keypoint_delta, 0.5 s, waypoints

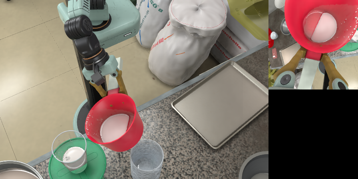R -51 742 451, 39 82 -41, -91 42 -2, 27. Camera 1154, 0 84 54, 100 0 0

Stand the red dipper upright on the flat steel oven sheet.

R634549586447540536496505519
